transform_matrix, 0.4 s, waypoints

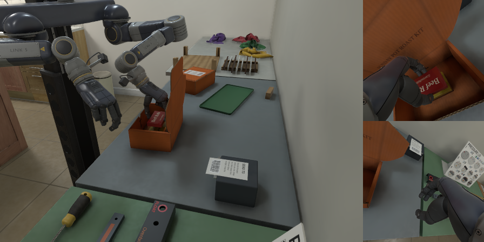R 473 -232 169, 0 0 -100, 100 -1 0, 28, tips 15 25 124, 24 68 125, 6 69 125, -10 41 66, -22 39 60. L 463 12 83, 0 0 -100, -92 -39 0, 53, tips 15 -12 124, 24 -79 126, 6 -80 125, -10 -43 56, -22 -42 50. Base. Camera 1030 -653 539, -49 72 -48, 83 56 -1
right matrix: 0.010 1.000 0.004 0.473 1.000 -0.010 -0.001 -0.232 -0.001 0.004 -1.000 0.169; gripper: 0.028; thumb: 0.015 0.025 0.124; index: 0.024 0.068 0.125; middle: 0.006 0.069 0.125; ring: -0.010 0.041 0.066; little: -0.022 0.039 0.060
left matrix: 0.390 -0.921 0.000 0.463 -0.921 -0.390 -0.002 0.012 0.002 0.000 -1.000 0.083; gripper: 0.053; thumb: 0.015 -0.012 0.124; index: 0.024 -0.079 0.126; middle: 0.006 -0.080 0.125; ring: -0.010 -0.043 0.056; little: -0.022 -0.042 0.050
base: 0.000 0.000 0.000

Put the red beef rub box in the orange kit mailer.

right matrix: 0.010 1.000 0.003 0.473 1.000 -0.010 -0.001 -0.232 -0.001 0.003 -1.000 0.169; thumb: 0.015 0.025 0.125; index: 0.024 0.068 0.126; middle: 0.006 0.069 0.126; little: -0.021 0.039 0.060
left matrix: 0.391 -0.920 0.001 0.463 -0.920 -0.391 -0.003 0.013 0.003 0.000 -1.000 0.052; gripper: 0.038; thumb: 0.015 -0.023 0.124; index: 0.023 -0.073 0.125; middle: 0.006 -0.073 0.124; little: -0.021 -0.041 0.051
